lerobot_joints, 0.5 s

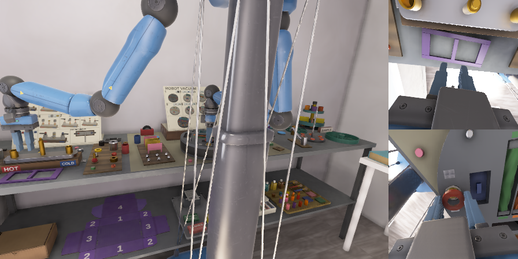R joints -43 -18 128 0 -110 -26, 255 -56 108, 1 0 -100, 93 -37 1, 40. L joints 71 26 79 0 -105 -75, 248 698 125, 0 0 -100, -7 -100 0, 24. Torso joints 766. Base. Camera -625 334 422, 91 -32 -28, -32 -95 4
{"right_j1.pos": -42.7, "right_j2.pos": -17.6, "right_j3.pos": 128.4, "right_j4.pos": -0.4, "right_j5.pos": -110.5, "right_j6.pos": -25.6, "right_grip.pos": 42, "left_j1.pos": 70.8, "left_j2.pos": 26.4, "left_j3.pos": 78.6, "left_j4.pos": 0.0, "left_j5.pos": -105.1, "left_j6.pos": -74.7, "left_grip.pos": 25, "t1.pos": 766.5, "forward.pos": 0.0, "left.pos": 0.0, "turn_left.pos": 0.0}

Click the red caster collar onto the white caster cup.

{"right_j1.pos": -42.2, "right_j2.pos": -17.7, "right_j3.pos": 126.8, "right_j4.pos": 0.0, "right_j5.pos": -109.1, "right_j6.pos": -25.9, "right_grip.pos": 32, "left_j1.pos": 70.6, "left_j2.pos": 26.3, "left_j3.pos": 78.9, "left_j4.pos": -0.1, "left_j5.pos": -105.1, "left_j6.pos": -74.5, "left_grip.pos": 25, "t1.pos": 766.5, "forward.pos": 0.1, "left.pos": -0.2, "turn_left.pos": 0.0}
